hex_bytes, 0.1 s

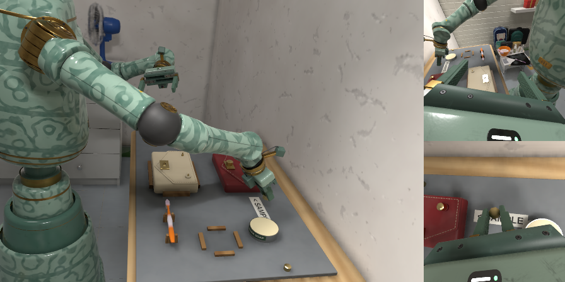R 239 566 901, 48 84 25, 48 -1 -88, 23. L -150 366 1180, 0 31 -95, -96 26 8, 110. Base. Camera 1396, 5 41 91, 99 -12 0

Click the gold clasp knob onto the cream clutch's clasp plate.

7B87257538707F5775FFF800800800800800800000800800800
